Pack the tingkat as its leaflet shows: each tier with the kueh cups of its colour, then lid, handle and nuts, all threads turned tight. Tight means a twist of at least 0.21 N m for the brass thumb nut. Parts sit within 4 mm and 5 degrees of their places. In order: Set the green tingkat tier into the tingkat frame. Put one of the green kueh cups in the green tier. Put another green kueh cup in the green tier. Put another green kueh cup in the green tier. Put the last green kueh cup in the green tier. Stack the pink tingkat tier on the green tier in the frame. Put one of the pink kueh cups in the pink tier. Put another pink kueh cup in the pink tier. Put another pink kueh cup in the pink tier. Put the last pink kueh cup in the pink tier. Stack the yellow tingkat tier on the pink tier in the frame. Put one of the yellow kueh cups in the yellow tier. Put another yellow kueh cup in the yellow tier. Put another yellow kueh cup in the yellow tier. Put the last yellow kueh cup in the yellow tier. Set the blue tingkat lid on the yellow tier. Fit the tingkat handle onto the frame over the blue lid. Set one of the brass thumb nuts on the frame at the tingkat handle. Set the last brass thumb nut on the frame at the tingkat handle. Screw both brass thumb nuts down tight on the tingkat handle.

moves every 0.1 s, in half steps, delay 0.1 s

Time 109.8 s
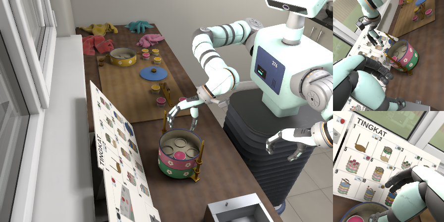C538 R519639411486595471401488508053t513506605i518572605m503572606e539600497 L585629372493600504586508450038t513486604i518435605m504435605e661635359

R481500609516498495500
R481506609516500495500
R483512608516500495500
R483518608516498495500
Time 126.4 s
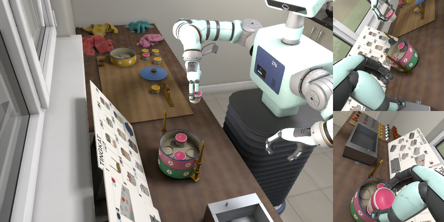C538 R532629438517598498481501402038t513514605i518564605m503564605e525607535 L585629372493600504586508450038t513486604i518435605m504435605e661635359

R502508399497488500500
R503532416498490501500
R502566448497494502500
R499590476497496502500
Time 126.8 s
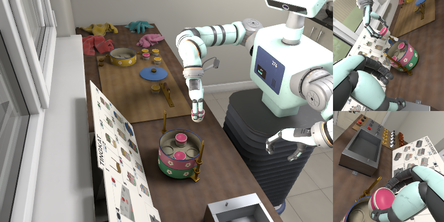C538 R533634417518598499490501401038t513514605i518564605m503564605e530608513 L585629372493600504586508450038t513486604i518435605m504435605e661635359

R499600496
R500598503
R501588504
R502570503
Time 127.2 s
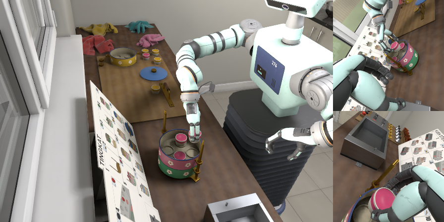C538 R533656415517599499491500400038t513514605i518564605m503564605e532621511 L585628372493600504586508450038t513486604i518435605m504435605e661635359

R501550502
R500528503
R501510504
hold
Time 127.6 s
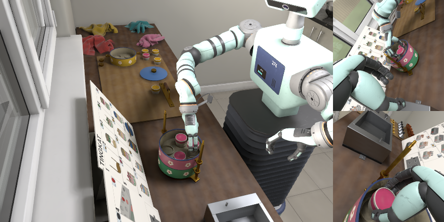C538 R533666415517599499491500400038t513513605i518564605m503564605e533629512 L585629372493600504586508450038t513486604i518435605m504435605e661635359

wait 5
R501496504
hold
R502496503
hold
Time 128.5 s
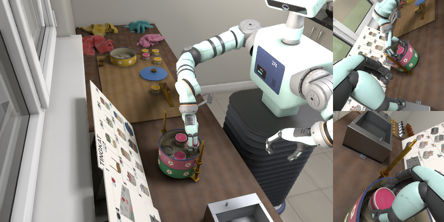C538 R533666415517599499491500400038t513513605i518564605m503564605e533629512 L585629372493600504586508450038t513486604i518435605m504435605e661635359

R502498503
R504508502498500501500
R506518501500500503500
R504522502500500503500
R501520502
